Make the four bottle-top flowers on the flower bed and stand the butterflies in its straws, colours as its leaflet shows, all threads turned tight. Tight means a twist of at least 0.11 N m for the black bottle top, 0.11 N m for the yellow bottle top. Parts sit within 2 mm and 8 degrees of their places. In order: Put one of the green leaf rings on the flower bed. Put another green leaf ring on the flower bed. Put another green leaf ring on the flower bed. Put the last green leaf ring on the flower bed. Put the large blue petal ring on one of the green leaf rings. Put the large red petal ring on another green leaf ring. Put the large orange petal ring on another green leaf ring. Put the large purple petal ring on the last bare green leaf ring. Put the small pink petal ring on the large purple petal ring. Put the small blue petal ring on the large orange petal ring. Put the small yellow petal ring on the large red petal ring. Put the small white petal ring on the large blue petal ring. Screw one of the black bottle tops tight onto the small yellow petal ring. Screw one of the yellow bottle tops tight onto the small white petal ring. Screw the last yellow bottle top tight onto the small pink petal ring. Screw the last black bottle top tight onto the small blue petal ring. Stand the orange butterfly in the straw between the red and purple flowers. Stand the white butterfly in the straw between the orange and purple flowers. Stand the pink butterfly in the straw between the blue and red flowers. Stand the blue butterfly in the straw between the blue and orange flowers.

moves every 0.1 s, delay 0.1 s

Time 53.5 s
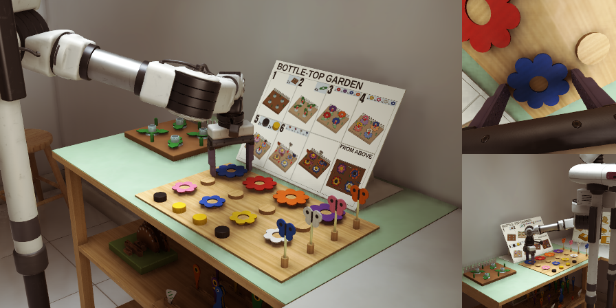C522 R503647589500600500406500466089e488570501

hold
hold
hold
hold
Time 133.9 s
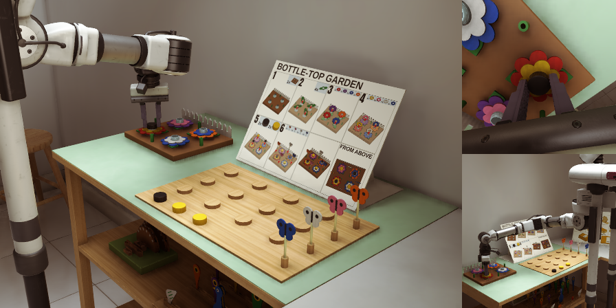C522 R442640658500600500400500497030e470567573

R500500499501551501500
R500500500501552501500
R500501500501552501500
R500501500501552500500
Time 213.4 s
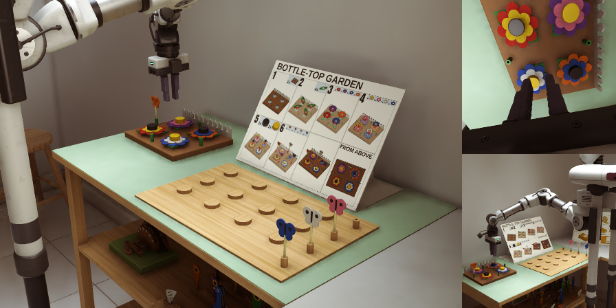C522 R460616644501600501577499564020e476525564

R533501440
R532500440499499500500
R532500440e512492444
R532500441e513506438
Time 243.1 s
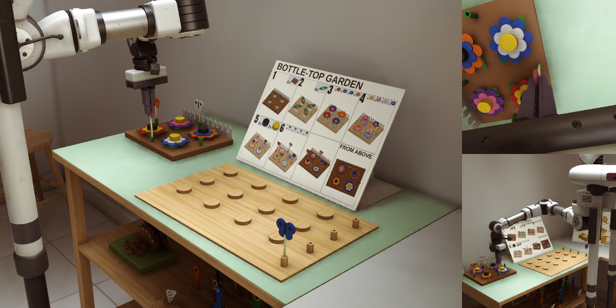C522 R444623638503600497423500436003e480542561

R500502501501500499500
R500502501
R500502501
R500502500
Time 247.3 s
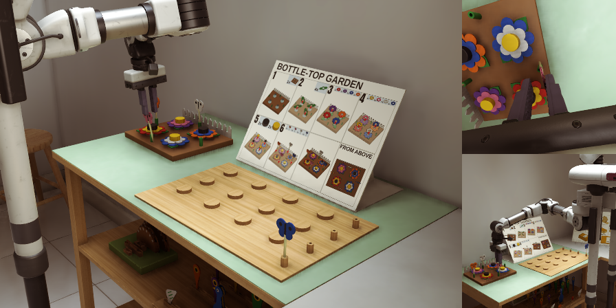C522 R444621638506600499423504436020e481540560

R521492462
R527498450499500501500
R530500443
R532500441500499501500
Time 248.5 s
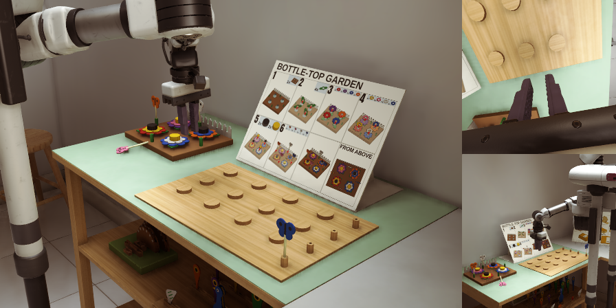C522 R480615572504600500425503434020e485530486

R532500441
R531499441499499501500
R531499440
R532500441
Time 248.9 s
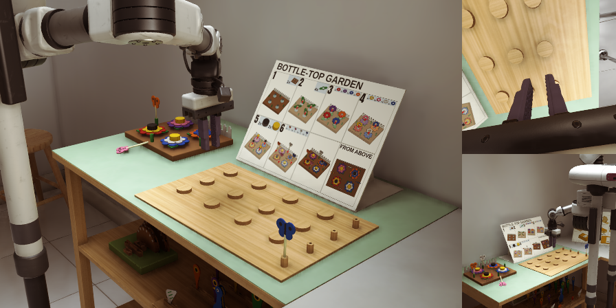C522 R494615547502600500425502434020e472528463

R532500441
R531500441500500501500
R531500441
R532499441499499500500
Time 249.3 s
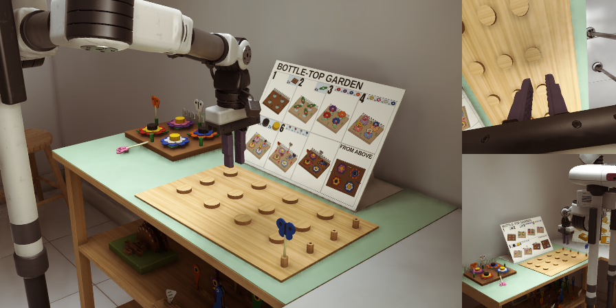C522 R508615521501600500425501434020e459528450

R531499442499499500500e485508487
R531499442
R530501445500500501500
R524506454
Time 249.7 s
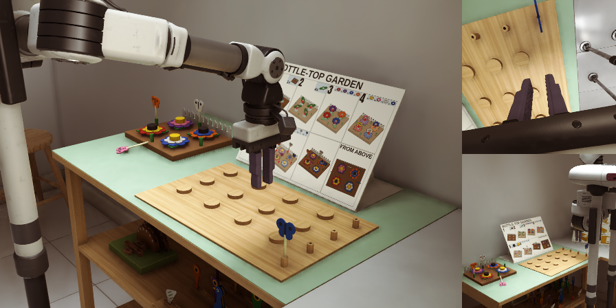C522 R522615496501600500426501433020e451531443

R518512467
R510516482
R504515493
R501509499
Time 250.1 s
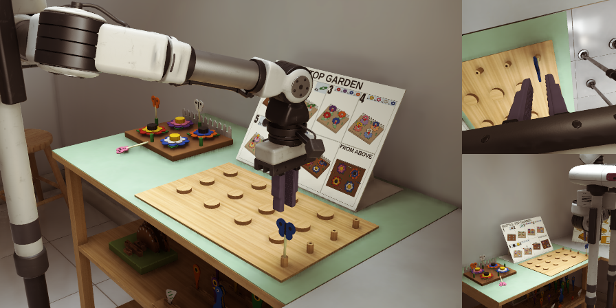C522 R530619481499600501426500433020e451536443

hold
hold
hold
R500504500499499500500
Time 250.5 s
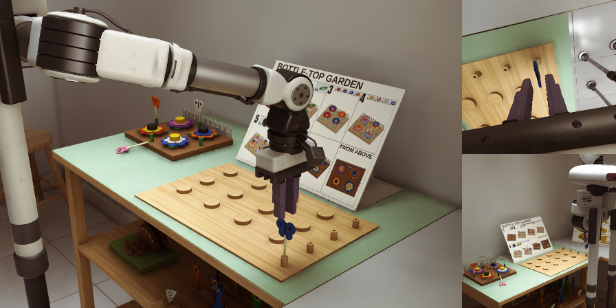C522 R530622480500600500426500433020e452537443

R501509501
R501516501
R501519500
R500517500
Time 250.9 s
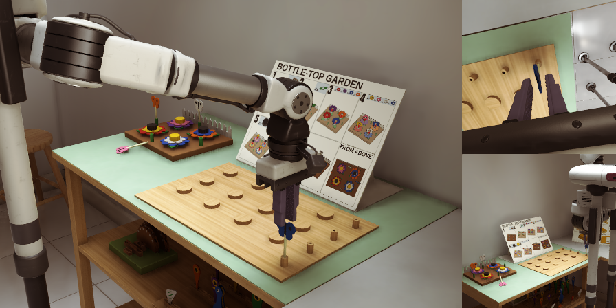C522 R530627481500600499426499432020e453539443

R500512500
R500506500
R500502500500500500480
R500501500
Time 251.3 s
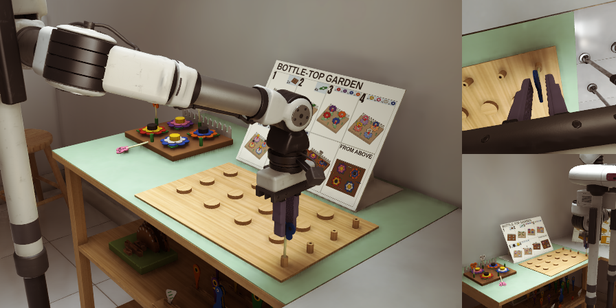C522 R530631481500600499427499432020e454542443

hold
hold
hold
hold
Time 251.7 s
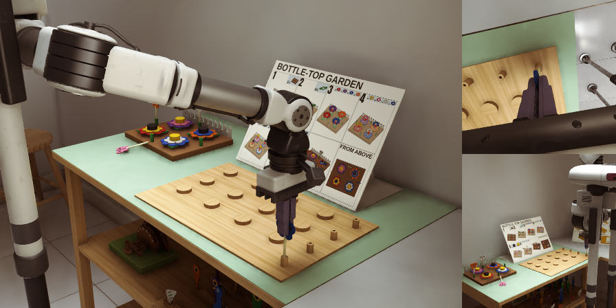C522 R530631481500600499427499432003e454542443

R500499500
R500493500
R499486501
R498477504
R497472510
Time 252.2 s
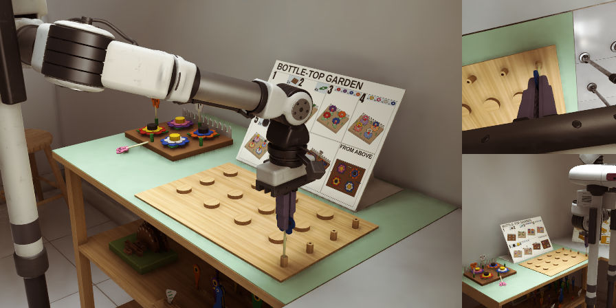C522 R530627481500600499426500432003e453540443

R493479524
R488489539500501500500
R484495551
R482497558
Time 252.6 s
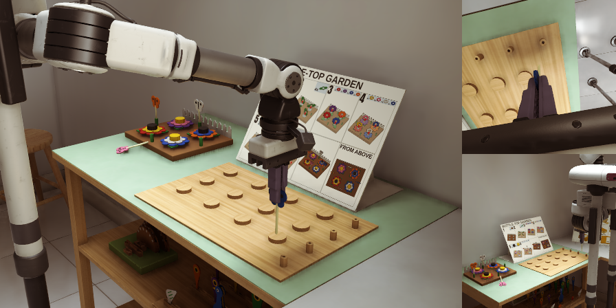C522 R526619493500600499426499433003e454534445

R481497561501500500500
R481497561
R481497561
R481497561501501500500
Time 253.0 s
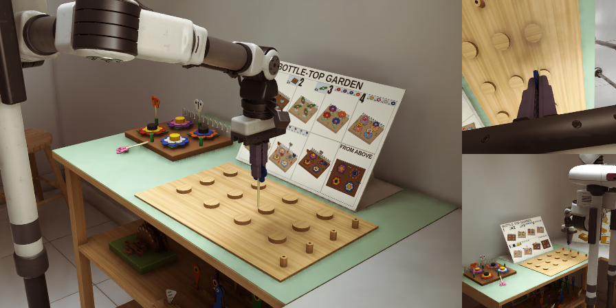C522 R518618519500600499426499433003e462532452

R481497561
R481497560
R481496561e527503536
R481496561
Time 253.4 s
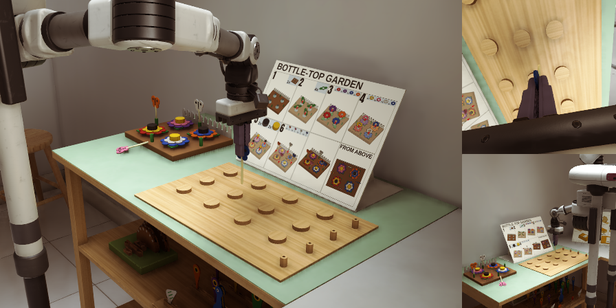C522 R509616546500600499425500434003e473531465

R480497561501501500500
R481497560
R481496561
R480496561
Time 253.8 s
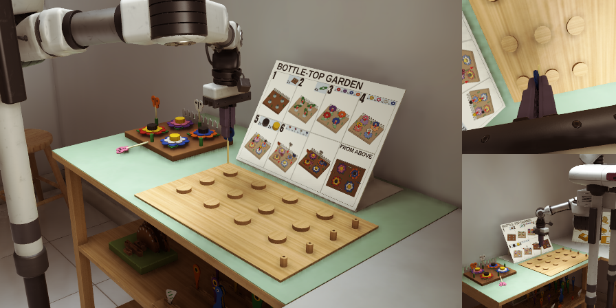C522 R501615572500600500425500434003e484532484

R480496561
R481496561
R481496561501501500500
R480496560
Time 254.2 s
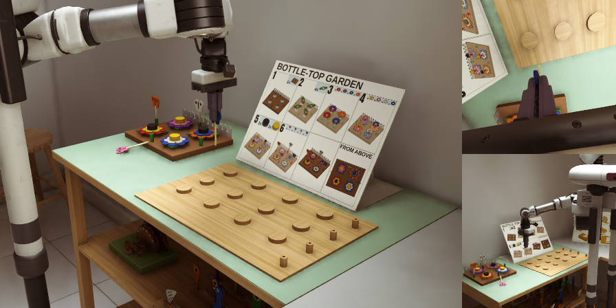C522 R492613598500600499425499434003e491533508

R481496559
R482498556
R485504546
R489511533
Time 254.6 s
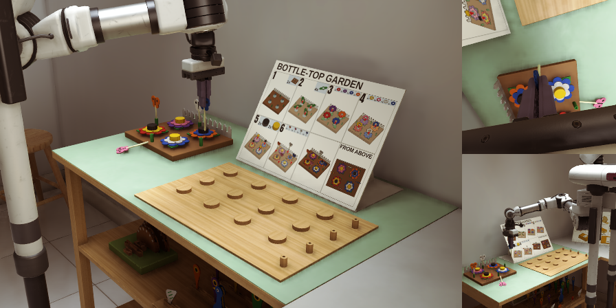C522 R484612623499600499424499435003e490535532

R495515518501501499500
R499514506
R500509501
hold
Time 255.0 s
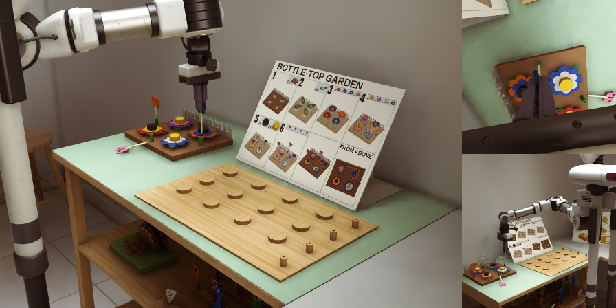C522 R482618630500600500423500436003e488539542

hold
hold
R500501500
R499502502
R499503504
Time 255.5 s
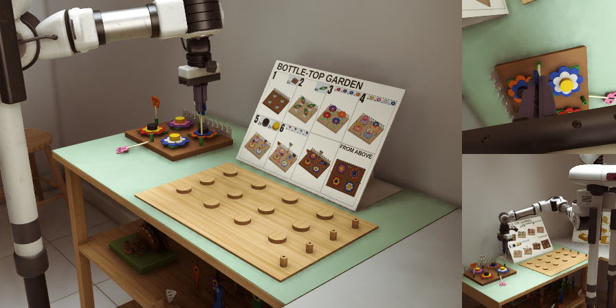C522 R482619630500600500423500436003e488539542

R498504504
R498504504
R499504502
R500504501
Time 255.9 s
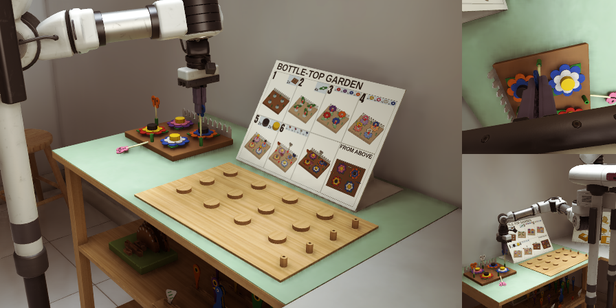C522 R481620632500600500423500436003e488540544

R500503500
R501503499
R501503499
R500503500
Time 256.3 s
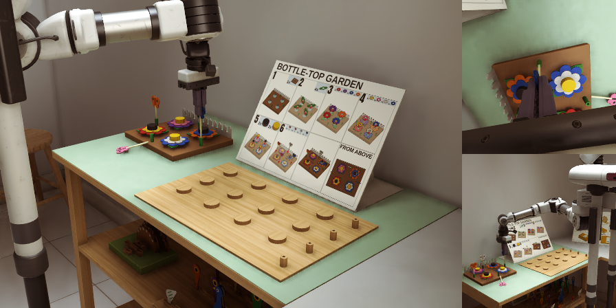C522 R481622631500600500423500436003e488541544

R500504500
R500506500
R500506500
R500505500
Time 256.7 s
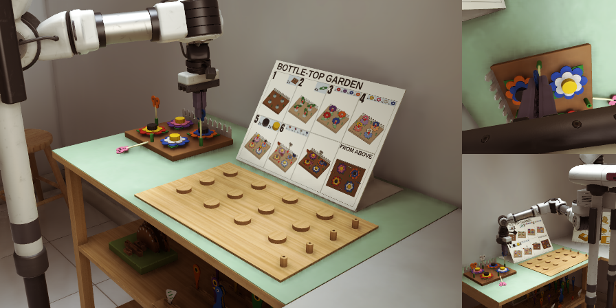C522 R481624632500600500423500436003e488542544

R500505499
R500506499
R500506500
R500506500
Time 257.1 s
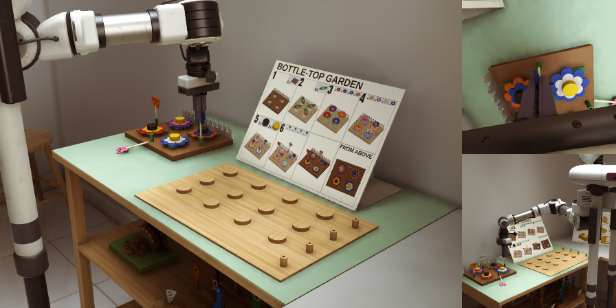C522 R481626632500600500423500436003e488543544

R500505500
R501504499
R500503499
hold
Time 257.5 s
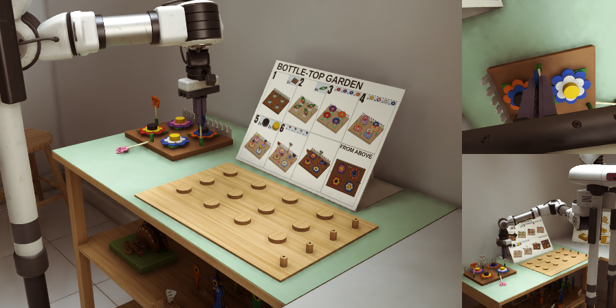C522 R481628632500600500423500436003e488544545

hold
R500500500
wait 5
R500500499500499500517
hold
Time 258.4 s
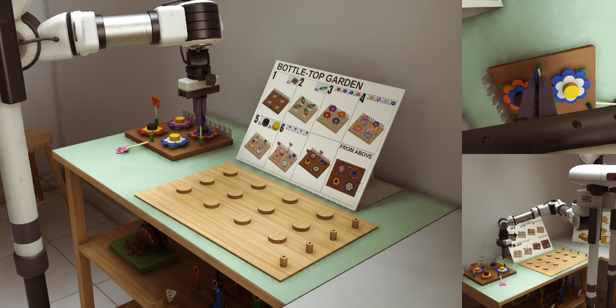C522 R481628632500600500423500436003e488544545

hold
hold
hold
hold
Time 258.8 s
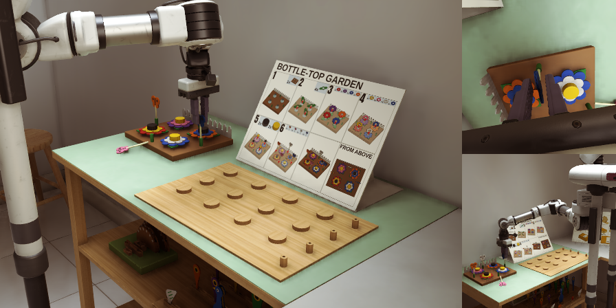C522 R481628631500600500424500435020e488544544

R500497500
R500492500
R500481500
R499469500
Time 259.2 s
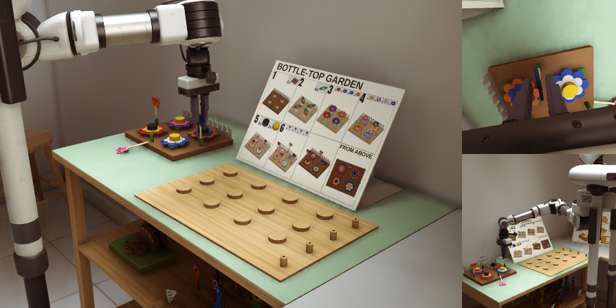C522 R481625631500600500424500435020e488543544

R495461493
R487457484
R482461476
R480471473
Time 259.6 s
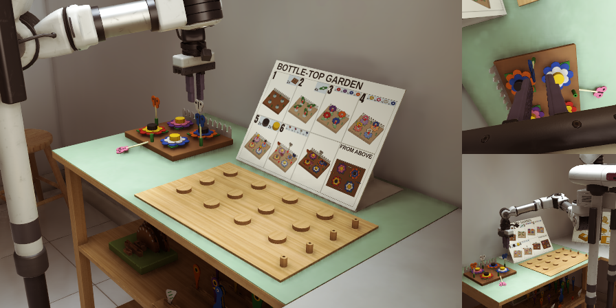C522 R477608627501600500424501435020e488534540

R482482476499501501540
R487489484499501501540
R493494491499500501540
R497498496500500501540
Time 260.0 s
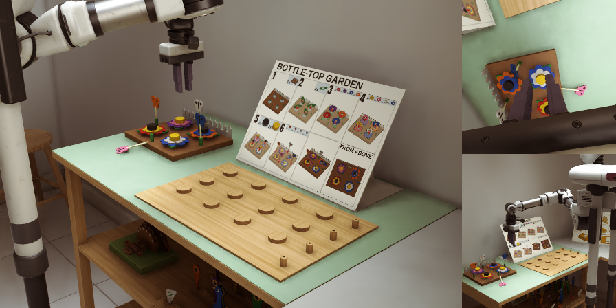C522 R471600618500600500424500436020e489527531

R500500499500500500540
R500501500500500500540
R500501501500500500540
R500500500500500500540
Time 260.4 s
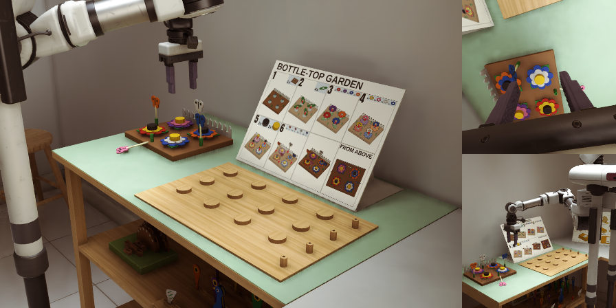C522 R471600617500600500424500436060e489527530

R500500500500500500540
R500500500500500500529
hold
hold
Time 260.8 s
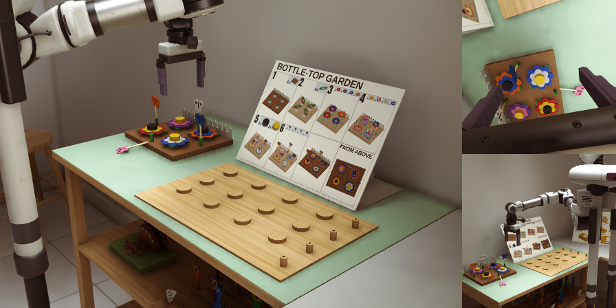C522 R471600617500600500424500436110e489527530

R496502501501503501460
R490505503503508503460
R481509505506516504460
R474513507509523505500
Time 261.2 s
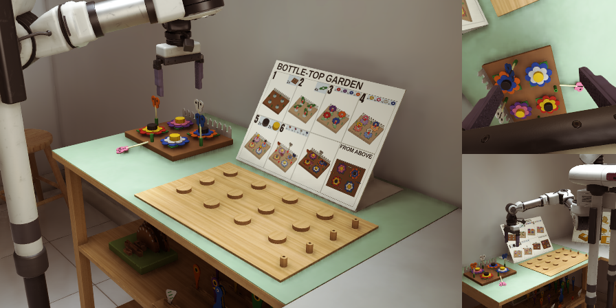C522 R468602618497600503418500442110e489528530

R468517509512529505460
R464519510514533505460
R463519510515534503460
R464518511516534502460e501515509
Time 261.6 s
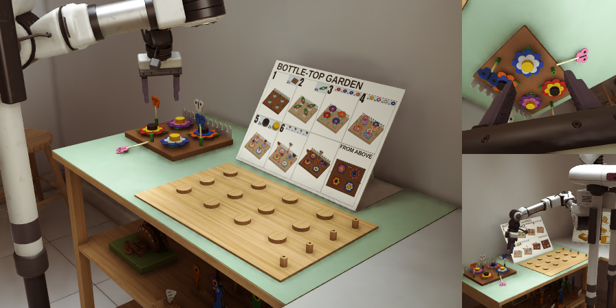C522 R453609622497597522401500484070e490531528

R464518511516535500460e501528519
R465519510515535498461e498533532
R466518509515535496500
R467517509515535494500
